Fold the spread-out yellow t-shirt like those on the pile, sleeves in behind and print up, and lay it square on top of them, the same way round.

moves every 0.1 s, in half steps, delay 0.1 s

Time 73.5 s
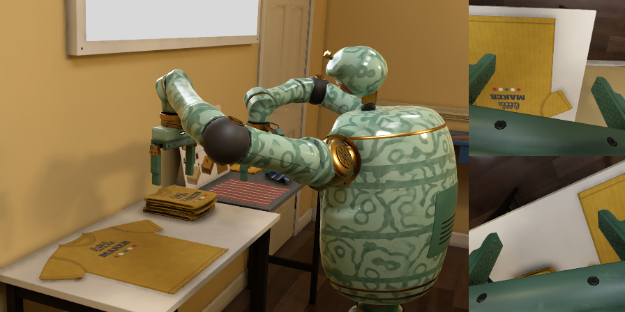C514 R520617671500600500442500419110e569556723 L467598592500600501443500418110e498560528

hold
B501499502
B502497509
R500500500 B504495518
B506493527
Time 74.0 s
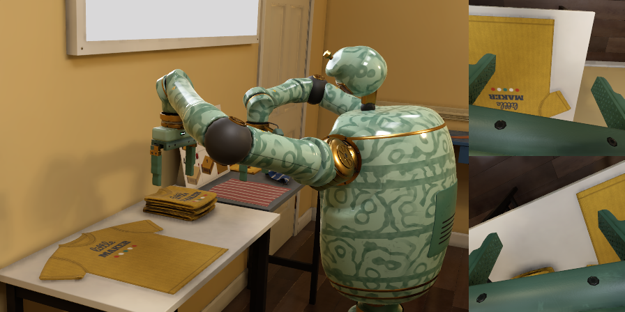C514 R519617670500600500443500418110e568556723 L467598591500600501444500417110e499560528

B507490536
L502498501 B509488543
B511486550
B513484557
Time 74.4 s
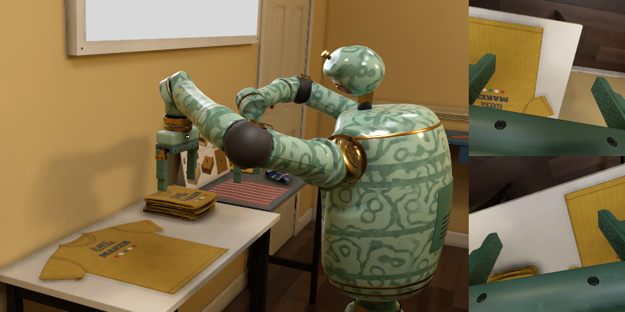C514 R513617665500600500453500412110e556557724 L471598580499600501454500411110e509560522

B514483564
B515482568
B517480573
R502498501 B518479576
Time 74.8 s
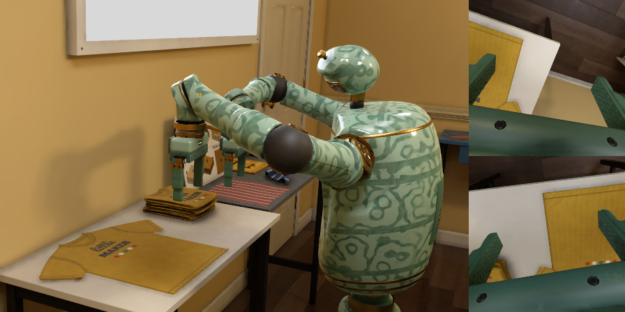C514 R505617657501600500469500405110e535556722 L478598566499600500471500404110e527560515

B518479579
B518479579
B518478580
B518478580
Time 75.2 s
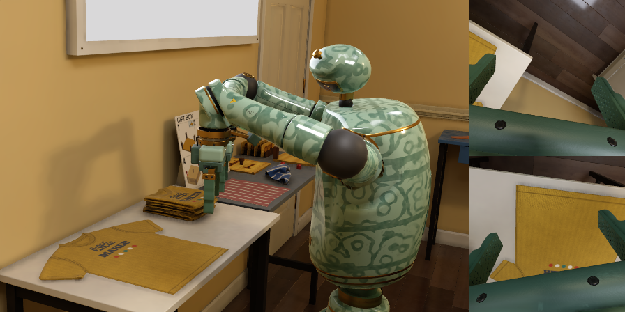C514 R495617641501600500496500400110e510556713 L493598546499600500497500400110e552560510

B518479578
B517480575
L501500498 B516481572
B515482566
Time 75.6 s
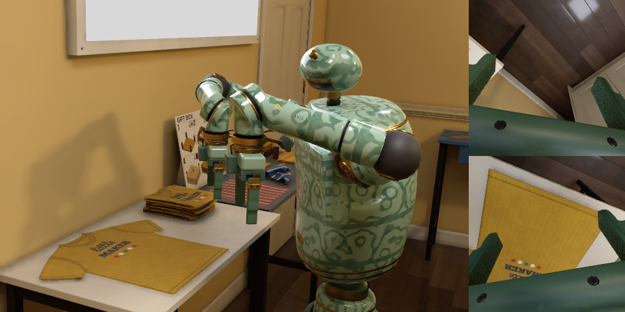C514 R490617626501600500520500402110e487556699 L511598533499600500521500402110e577560512

B514483561
B512485555
B511487548
B509489540
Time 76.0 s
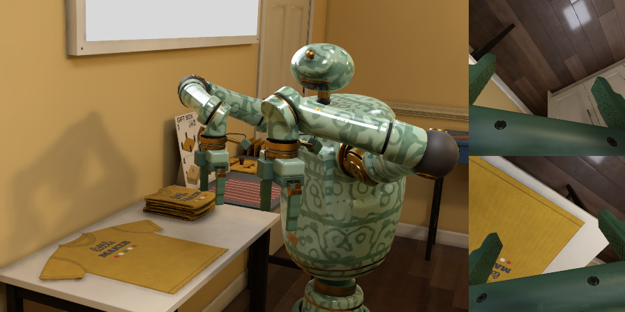C514 R489617615501600500535500406110e472556684 L525598527499600500537500407110e596560518

B507491532
B505493524
B503495515
B501498507
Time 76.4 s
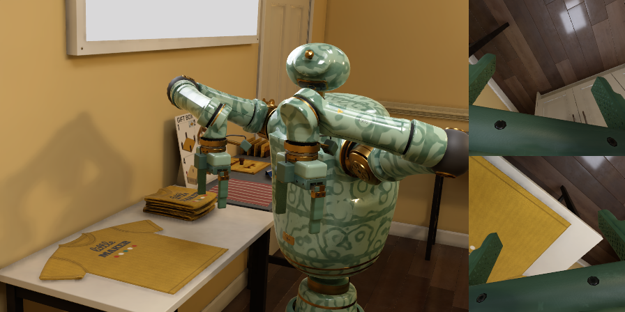C514 R489617608500600500545500411110e465556675 L534598524499600500546500411110e605560522

hold
hold
hold
hold
R498500504 L498500506
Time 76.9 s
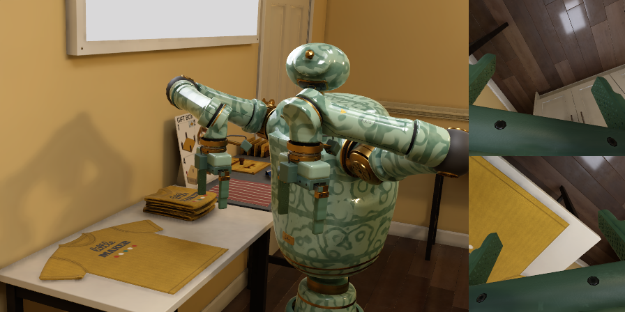C514 R490617607500600500546500411110e465556674 L535598524499600500547500412110e607560523

R493500506500502500500 L495502511500502500500
R486500512500504500500 L490502518500504500500e489506495
R482500518499504502497 L485504526500504500497e483504495
R477502525499506502500 L481508535500506500500e479494498
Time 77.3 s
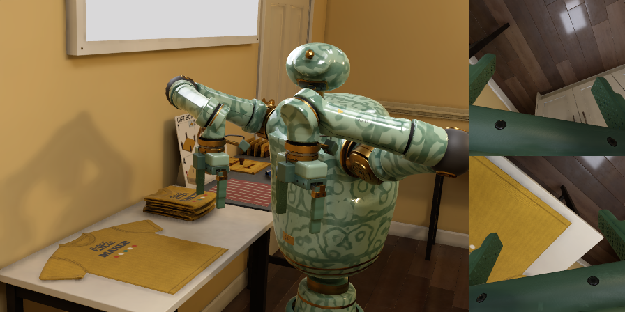C514 R488617608500600500545500410110e464556676 L534599526499600500546500411110e605560523

R471502529499508502497 L478510543500508500497e477490499
R465504533501508503500 L473512549500508500500
R459504537501510503500 L469514554500510500500
R455504540501510503500 L467516560500512500500
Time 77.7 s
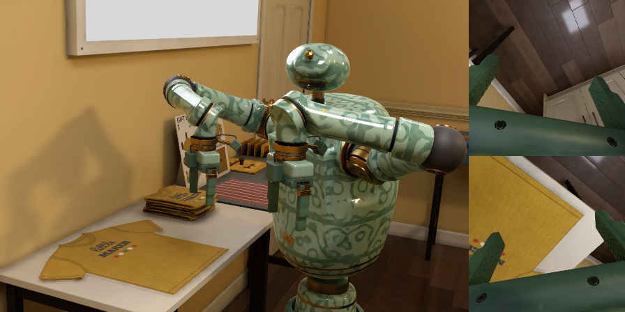C514 R481618614499600500540501408104e461557683 L529601535500600500541500409104e600558522

R452506543500512504494 L464518565500512500494
R449508546500512504500 L465518570500512500500
R447510549500514504496 L463522573502514501497
R444510551498516504500 L462524577502516501500
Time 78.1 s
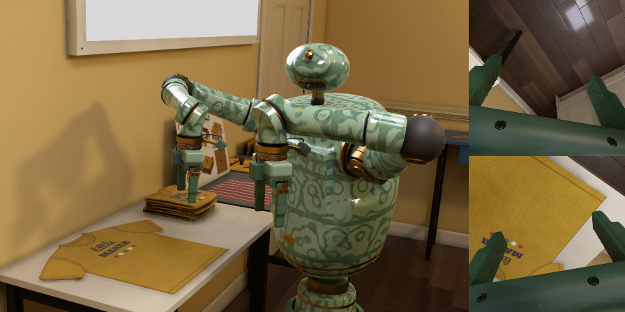C514 R471619624496600501532502405098e459557694 L521605549500600499533499406098e589553523

R442512552500514504497 L461526579500516500496
R444514552500514504500 L460528581500516500500
R442516552500516504496 L461530583502516501496
R441518554500518504500 L464530582502516501500
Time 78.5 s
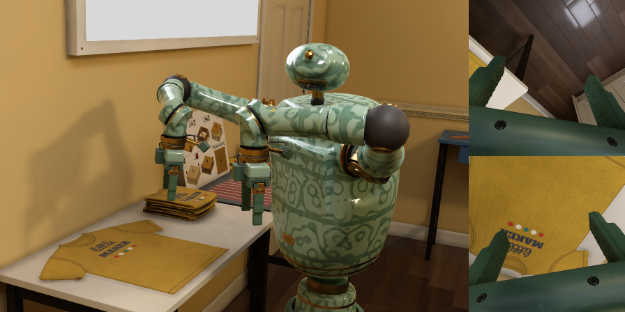C514 R458622635494600501520502402091e458559706 L512612567501600499521499402091e572550527

R441520554500518504495 L464532582500518500496
R442522552500516504500 L466534581500518500500
R442522552500516504496 L466536581500518500495
R444524551500518504500 L469538580502518501500
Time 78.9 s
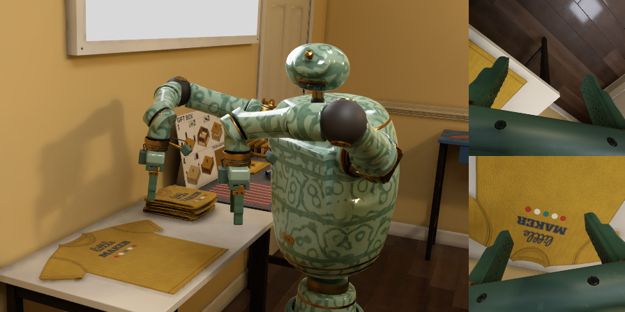C514 R445627647491600502507502400082e458562717 L504619585502600499508499400083e553550535

R445526549500518504496 L472538579502518501496
R448528548500518506500 L475538576500516500500
R450528547500518506496 L476540574500516500497
R451528545500516504500 L478540573502518501500
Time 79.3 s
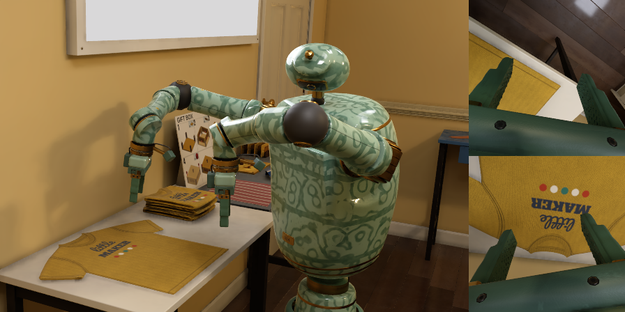C514 R433633658488599503493502400074e459566725 L498628603503600499494499400074e537553546

R452530543500516504497 L482540568502518501496
R455530540500516504500 L484540565500516500500
R459528537500516504497 L486538561499514502497
R461530536500514504500 L489538558499514502500
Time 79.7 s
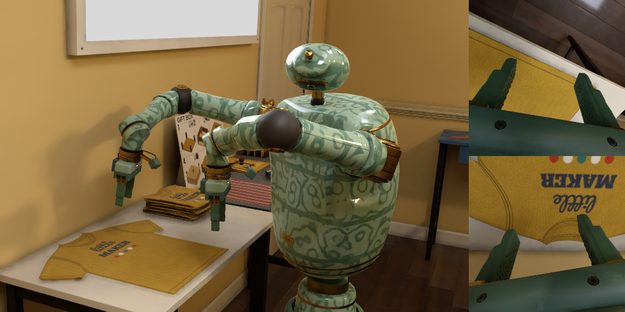C514 R422640668486599505481502402067e460570729 L494637619503600499481500402067e525560558

R465530533498514504497 L490536554500514500497
R468528530498512504500 L494536552502514501500
R471526529500512504497 L496534546502514501497
R475524524500512504500 L496530542500512500500
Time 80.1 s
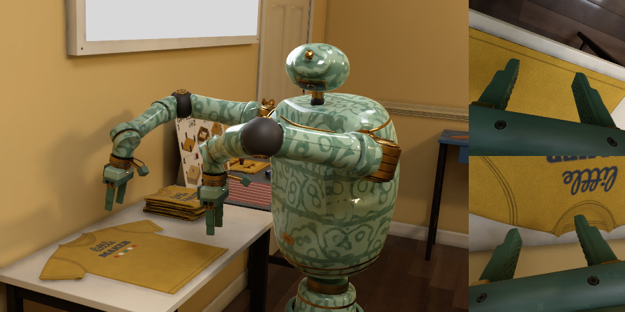C514 R414647676484598506471501404061e460574731 L492645631503600499471500404061e518567569

R476522521500510504500 L497528538500510500500
R479522519499508502500 L500526532500510500500
R482518516499508502500 L499522528500508500500
R486516512499506502500 L501518524502506501500
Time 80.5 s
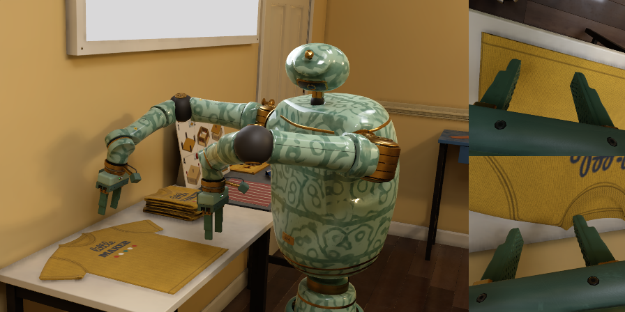C514 R408652681482598508463500407058e460577732 L492652640504600498463500407058e514572577

R490512509499504502497 L501514518502504501497
R493506506501504503500 L500508511500504500500
R496504505 L501504507
L503502503
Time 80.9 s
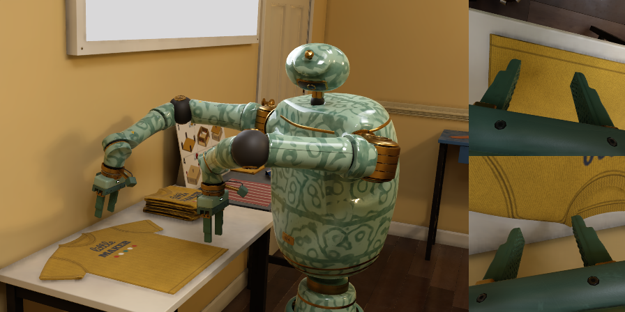C514 R406655683481598508459500409055e460579731 L491655644504600499459500409058e513576581

hold
hold
hold
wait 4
R502498501
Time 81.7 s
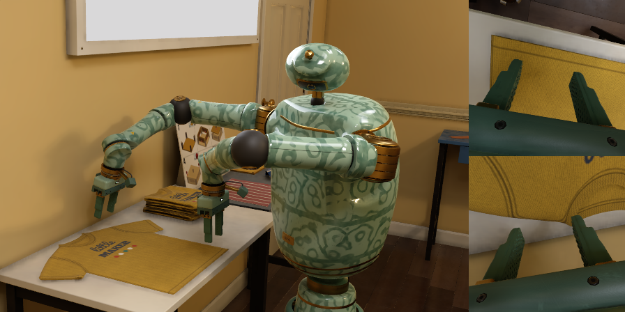C514 R406656684481598509459500409055e460579731 L492656645504600498459500409055e513576581

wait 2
R502500501 L502502501
R502506501 L502506501
R501512503 L503512503
R500516504 L502518505
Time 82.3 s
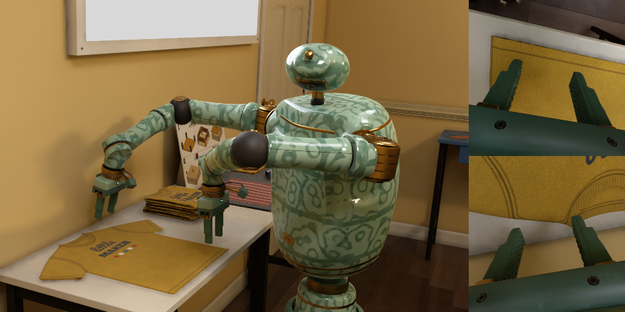C514 R406657684481598509459500409055e460579732 L492657645504600499459500409055e513576581

R500520504 L502522505
R500524504 L502524505
R500524504 L502524505
R500522504 L503524503
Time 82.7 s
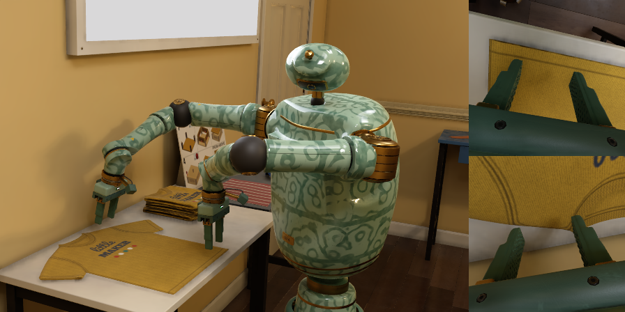C514 R406662685481598509459500409055e460582731 L492662646504600498459500409055e512580582

R501520503 L503522503
R501518503 L501520503
R502516501 L502516501
R500512500 L502512501
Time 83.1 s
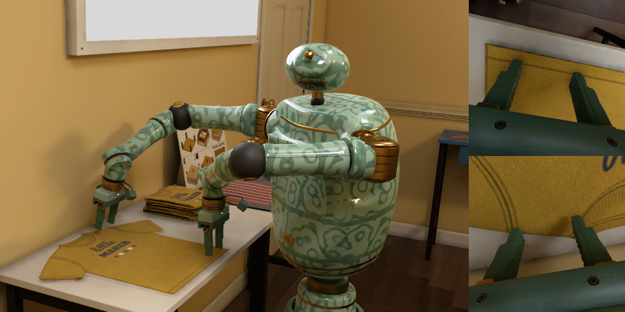C514 R406667686481598509459500409055e460584731 L492667646504600498459500409055e512583584

R500508500 L500508500
L500506500
hold
R502500501
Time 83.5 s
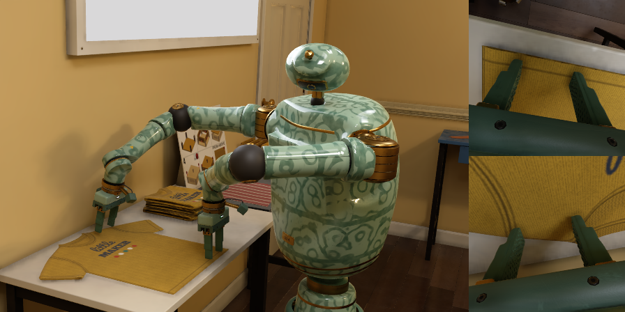C514 R406668685481598509459500409055e459585730 L492669646504600498459500409055e512585584

hold
hold
R500500500 L502502501
R500502500 L502504501
R500502500
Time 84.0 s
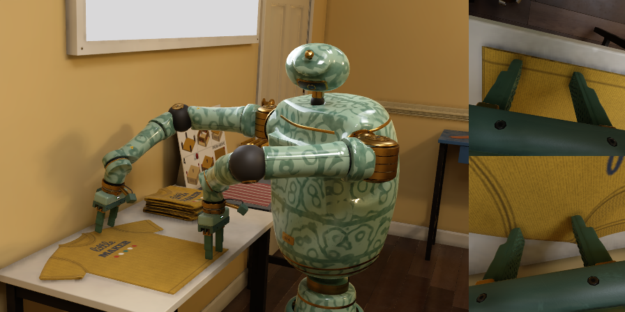C514 R406669686481598509459500409055e459585730 L492669647504600498459500409055e512585584

hold
hold
R502502501 L501502498
R502504501 L501504498
hold
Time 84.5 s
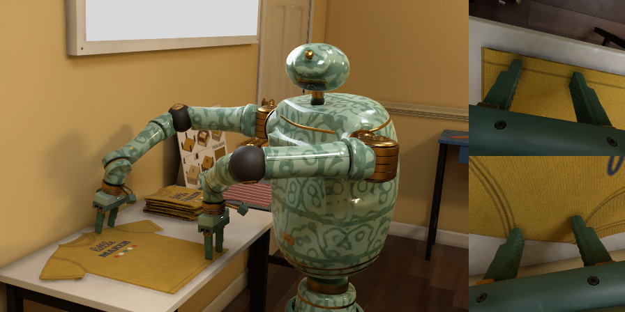C514 R406669686481598509459500409055e459586730 L492670646504600498459500409055e512586584

hold
hold
R501500498 L500502500
R501502498 L500504500
R500502500
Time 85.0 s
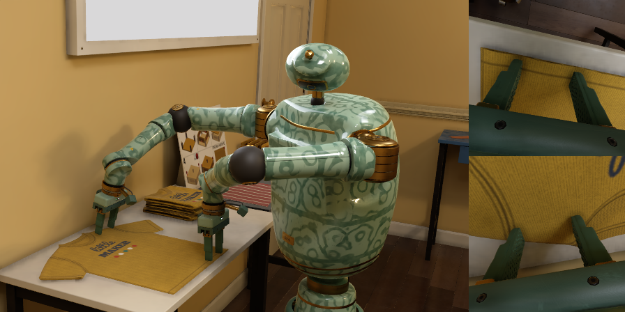C514 R406670685481598509459500409055e459586730 L492670646504600499459500409055e512586584

hold
R502500501498500499500
hold
hold
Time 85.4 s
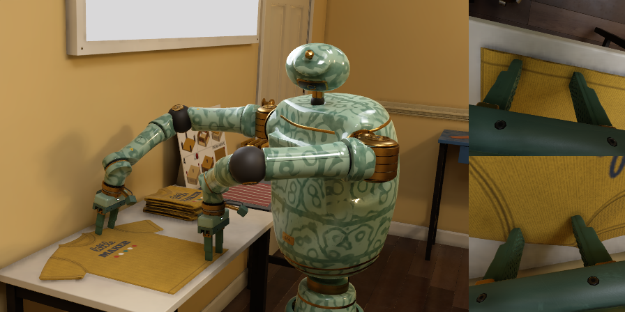C514 R406670686481598508459500409055e459586730 L492670646504600499459500409055e512586584

R500502500
hold
R500502500
hold
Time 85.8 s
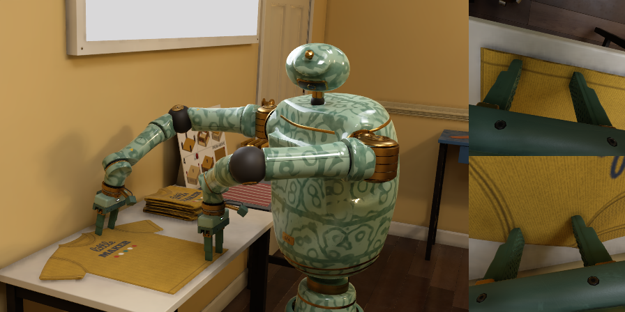C514 R406671686481598508459500409055e459586730 L492670646504600499459500409055e512586584

hold
hold
R500502500
R500504500
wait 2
R499502497500500500492 L501504498500500500492
R498502495500500500490 L500504496499500502490
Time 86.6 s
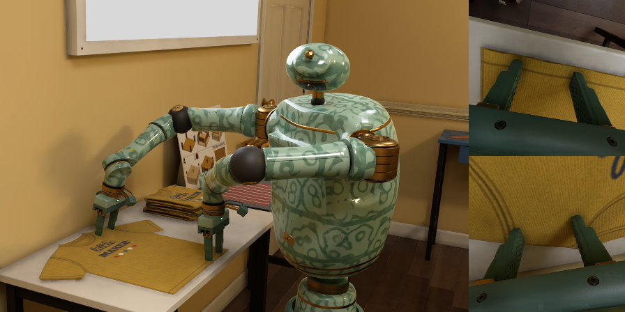C514 R406671686481598508459500409053e459587730 L492670646504600499459500409055e512586584

R498502495500500500496 L499504493
R498502495500500500490 L497504492498500499490
R499502493 L497504492498500499490
R499502493500500500497 L497504492500500500497
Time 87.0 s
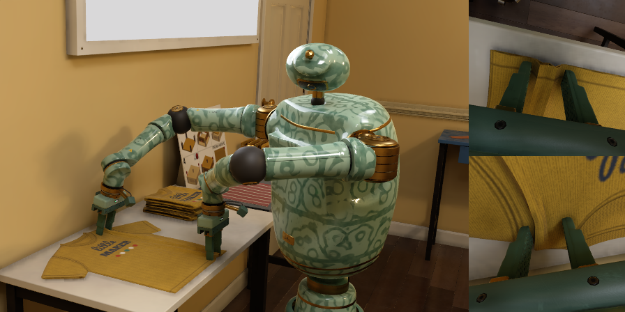C514 R405671684481598508459500409035e459587729 L492670645503600499459500409035e512586583

R498502495 L497504492
R498502495500500500493 L497504492500500500493
R497502492 L497504492
R499502493500500500495 L497504492498500499495
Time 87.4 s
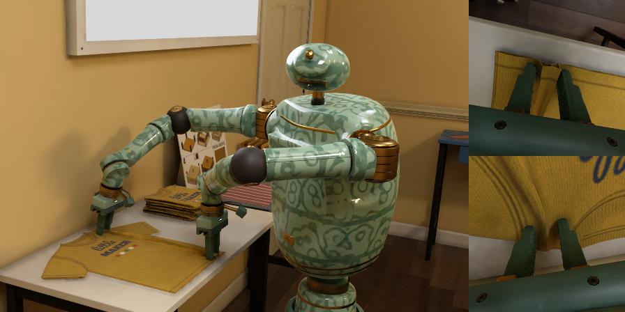C514 R405671683481598509459500409025e458587727 L491670644503600499459501409026e512586582

R499502493 L497504492
R498502495500500500494 L499504493499500502494
R498502495 L498504490
R498502495500500500495 L497504492498500499495
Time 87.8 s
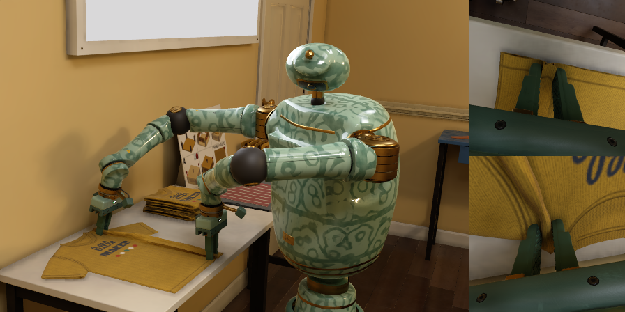C514 R404671682481598509459500409015e458587726 L491670643503600499459500409015e513586581

R499502493 L497504492
R498502495500500500497 L499504493500500500496
R496504494 L497504492
R496504494 L497504492
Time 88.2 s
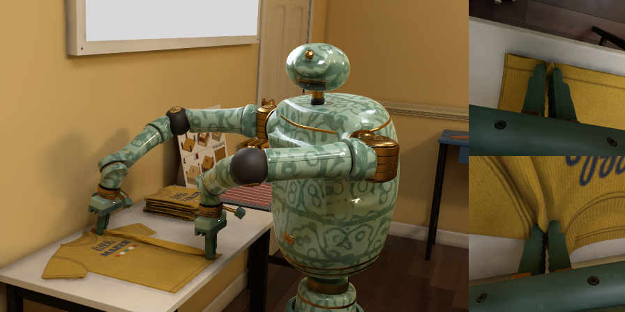C514 R403671681481598509459500409006e458587725 L490670642503600499459500409006e513586581

hold
R501502498
L501504498498500499490
hold
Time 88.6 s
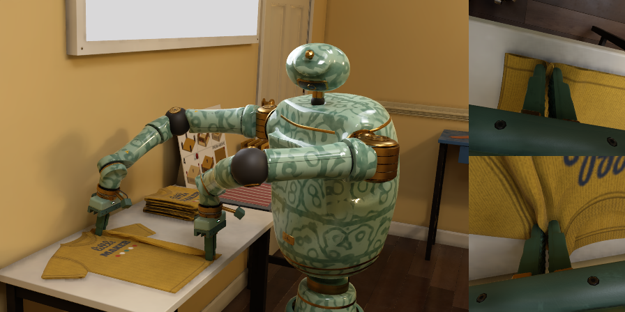C514 R403671680481598509459500409006e457587724 L490670641503600499459500409005e513586580

hold
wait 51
R499496497 L500498496
R499490497 L499490493
R496486494497500501500 L497486492499500502500
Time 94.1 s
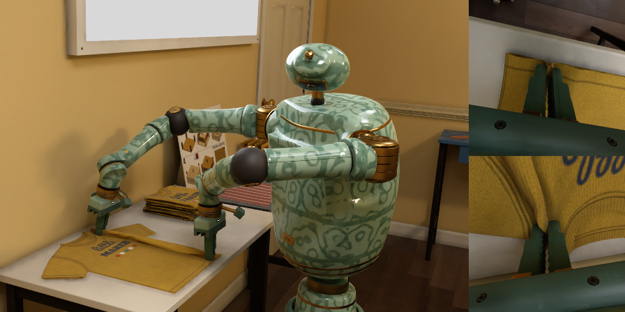C514 R403670680481598509459500409006e457587724 L490670641503600498459500409005e513586580

R496482490 L498484490
R495478487 L495480485497500501500
R492476482497500501500 L494476482
R491472479 L493474480497500501500
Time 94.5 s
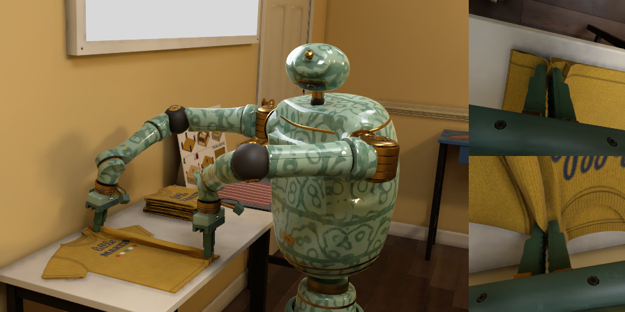C514 R402666677481598507459499409005e457586723 L489666638502600497459498409005e513583578

R491470479497500501500 L492470477496500500500
R489466474497500503500 L489466474496500500500
R486464470497500503500 L488464471495500502500
R487462469495500502500 L489464469495500502500
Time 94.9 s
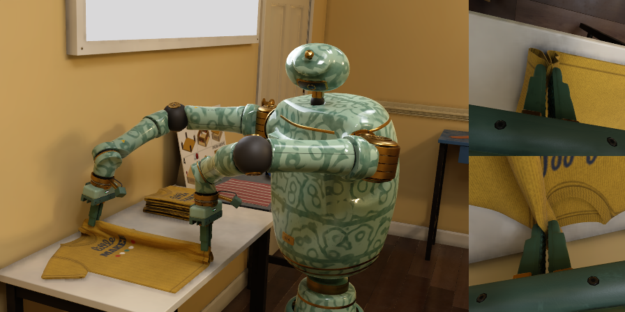C514 R399659672479598505459496409005e456583720 L486659633502600495459496409005e514578575

R487462469495500502500 L488462467495500502500
R485460468497500503500 L485460463
R485460463497500503500 L485460463496500500500
R484458461495500502500 L483460463495500502500
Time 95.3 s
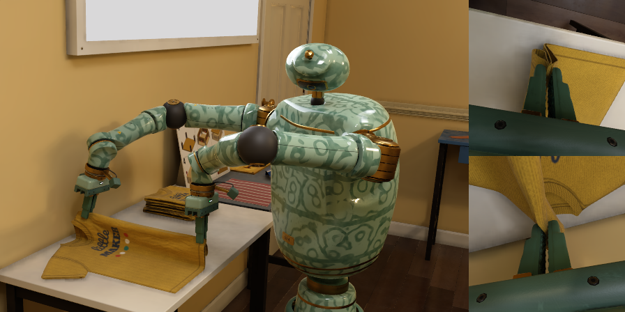C514 R396651665478598502459492409005e455580716 L483651625500600492459492409005e516571571

R484458461495500502500 L484460461495500502500
R486460462497500503500 L484460461495500502500
R484460461497500503500 L484460461495500502500
R483462463495500502500 L486462462495500502500
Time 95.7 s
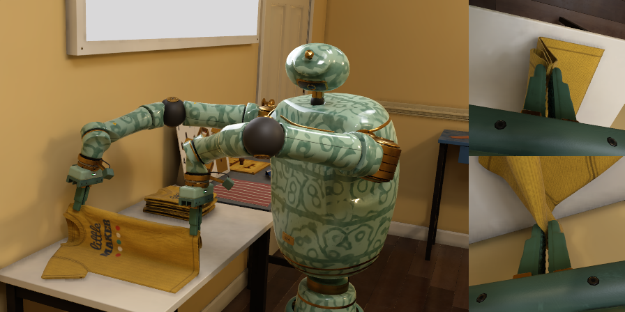C514 R392643657477597499459489409005e455577708 L479643617499599488459489409005e519565566

R485464463 L486464462495500502500
R487466464497500501500 L486466466
R486468466497500503500 L486468466496500500500
R487472469497500503500 L487472469
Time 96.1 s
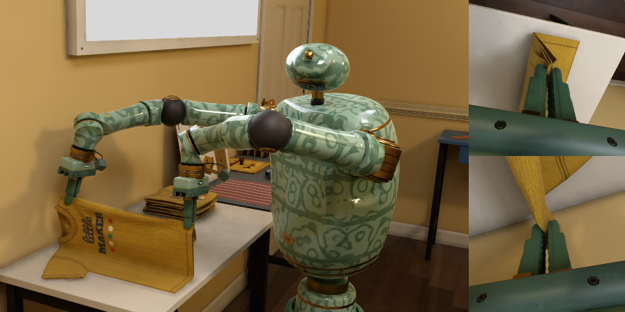C514 R388634647476597495459485410005e455575699 L475634608497599485459485410005e522561563

R487474473 L489476474497500501500
R490478476497500501500 L490478476497500503500
R492482482 L492482482
R496488490499500502500 L496488490
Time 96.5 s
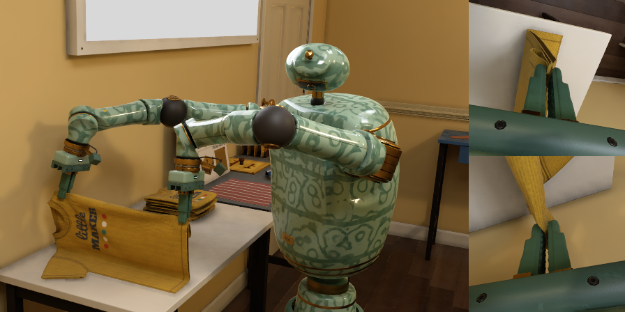C514 R385629642475597494459483410005e456574691 L473629602496598483459483410005e524558561

R499492493 L499492493
R499496497 L500496496
hold
hold
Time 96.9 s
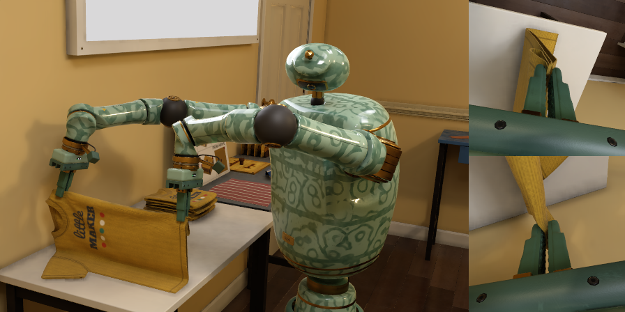C514 R385628640474596493460483410005e456574688 L472628601496598483460483410005e524557560

hold
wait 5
R503504503497500501500 L505506504497500501500
R505510509 L505512509
R505514515496500500500 L505514513495500502500
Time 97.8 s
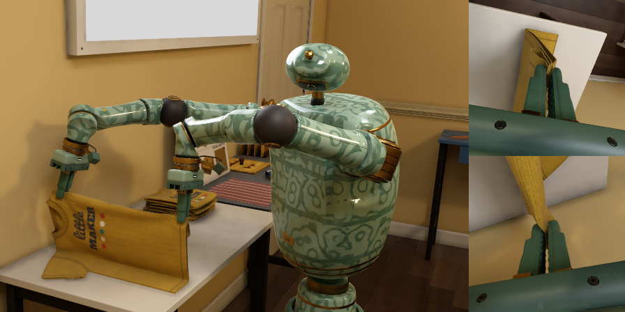C514 R385629641474596493460482410005e456574689 L473629601496598482460482410005e524557560

R505516513495500502500 L507514514
R506516516495500502500 L508516516497500503500
R508518516495500502500 L508518516495500502500
R508518516495500502500 L508520516495500502500
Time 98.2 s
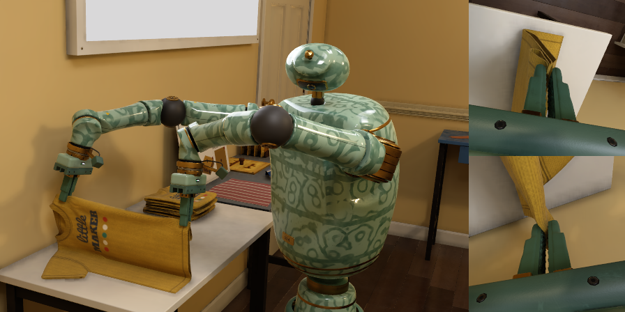C514 R386633644473596489460478411005e455575697 L474633605494598479460478411005e523558563

R509520519495500502500 L509520519495500502500
R509520519495500502500 L509520519495500502500
R511522522495500502500 L511522520495500502500
R511522522494500504500 L511524520494500504500
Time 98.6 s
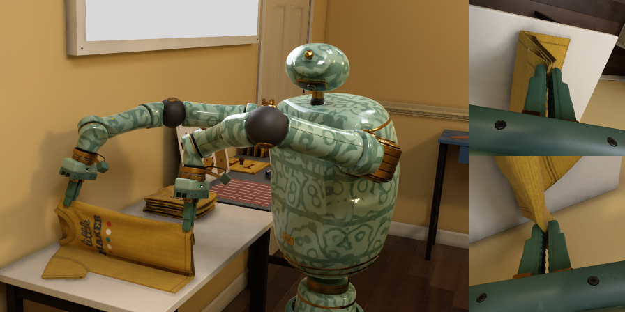C514 R388638648471595486460474412005e455577706 L476637609493597475461474412005e520559567

R511524522492500503500 L511524522492502503500
R512524524492500503500 L512524524492500503500
R512524524492500503500 L510524524494500504500
R512524524493500501500 L512524524494500504500
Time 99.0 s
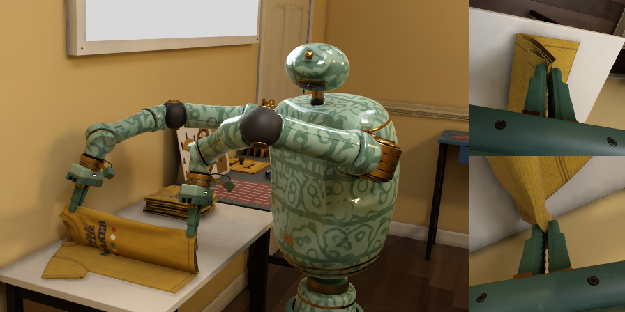C514 R391644653468593481461469413005e455580715 L478643614490595470461468413005e518561573

R512524524495500502500 L513524525492500503500
R512524524494500504500 L513524525492500503500
R511524526492500503500 L512524524495500502500
R513524527493500501500 L512524524495500502500
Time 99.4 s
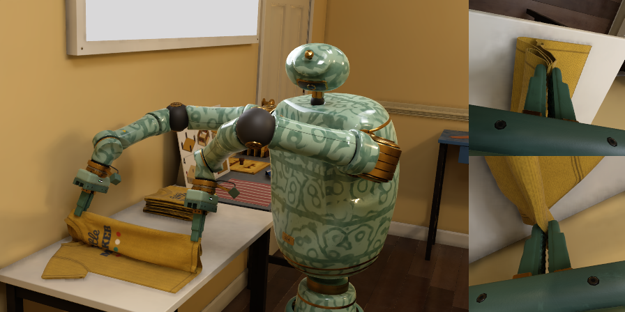C514 R393649658466591476462463415005e457584724 L480649619488593465462463415005e515563580

R513526527495500502500 L513524527495500502500e490522530
R513524527497500503500 L513524527495500502500e490530524
R512524524497500503500 L513524527495500502500e491536522
R512524524496500500500 L512524524497502503500e492540514
